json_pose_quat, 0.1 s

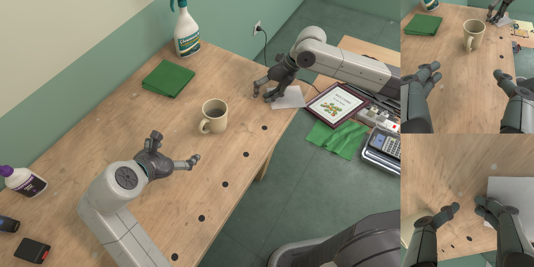R 650 199 24, 4 46 -89, -7 -88 -46, 27, tips 0 -23 145, 12 21 146, -12 21 146. L 430 511 135, 61 -44 -66, -59 -81 0, 98, tips 0 58 146, 12 -57 147, -12 -57 147. Camera 94 457 726, 54 -2 -84, -16 -99 -7
{"right": {"position": [0.650, 0.199, 0.024], "rotation": [0.238, -0.970, 0.041, -0.010], "gripper": 0.027, "thumb": [0.000, -0.023, 0.145], "index": [0.012, 0.021, 0.146], "middle": [-0.012, 0.021, 0.146]}, "left": {"position": [0.430, 0.511, 0.135], "rotation": [0.127, 0.865, -0.282, 0.394], "gripper": 0.098, "thumb": [0.000, 0.058, 0.146], "index": [0.012, -0.057, 0.147], "middle": [-0.012, -0.057, 0.147]}}

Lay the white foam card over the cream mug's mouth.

{"right": {"position": [0.649, 0.185, 0.023], "rotation": [0.237, -0.970, 0.041, -0.009], "gripper": 0.029, "index": [0.012, 0.023, 0.147], "middle": [-0.012, 0.022, 0.147]}, "left": {"position": [0.431, 0.511, 0.135], "gripper": 0.099, "thumb": [0.000, 0.059, 0.146]}}
